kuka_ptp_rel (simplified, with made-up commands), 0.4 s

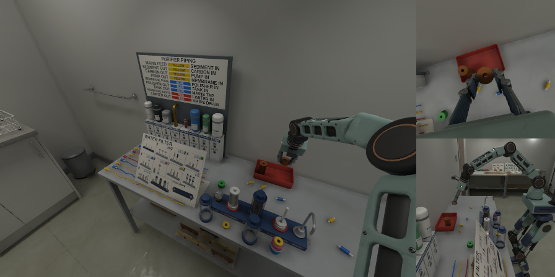R joints 11 45 31 79 -39 41 33, 726 84 207, 42 0 -91, 0 -100 0, 41. Torso joints 384. Base. Camera 0 174 740, 75 37 -55, 44 -90 0

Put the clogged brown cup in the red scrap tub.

PTP_REL {A1 -1.87, A2 3.19, A3 -3.34, A4 1.50, A5 -2.25, A6 -5.13, A7 2.80}
GRIP(27.9)
